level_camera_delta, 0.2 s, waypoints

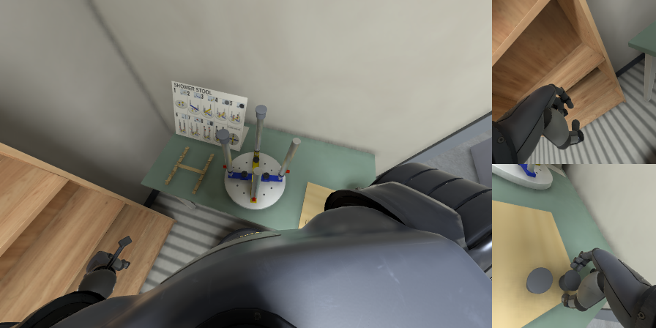R 545 777 205, -1 100 0, -38 0 92, 56, tips 15 11 124, 23 82 125, 6 83 125, -10 40 66, -22 39 60. L -456 688 -28, 0 100 0, 94 0 -34, 14, tips 17 -27 106, 17 -67 108, 6 -44 74, -10 -40 66, -21 -39 60. Base. Head -20 62. Camera 821, 0 88 47, 100 0 0

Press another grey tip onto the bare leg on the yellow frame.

R500506500500500500499t500500500i500500500m500500500r500500500l500500500 L500500500500500500499t499500500i500500500m500500499r500500499l500499500 B500500500 E501500
